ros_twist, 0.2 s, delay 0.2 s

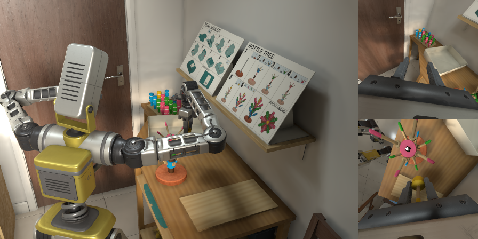R 394 -345 292, 1 3 -100, 97 -24 1, 31. L 462 142 377, 88 -12 -46, -13 -99 0, 46. Base. Camera -888 -609 1047, 86 20 -47, 24 -97 1

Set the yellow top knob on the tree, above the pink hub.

right_twist: {linear: {x: 0.007, y: 0.093, z: 0.019}, angular: {x: -0.07, y: 0.02, z: 0.33}}
right_gripper: {position: 0.023}
left_twist: {linear: {x: 0.000, y: 0.000, z: 0.000}, angular: {x: 0.00, y: 0.00, z: 0.00}}
left_gripper: {position: 0.046}
cmd_vel: {linear: {x: 0.000, y: 0.000}, angular: {z: 0.00}}
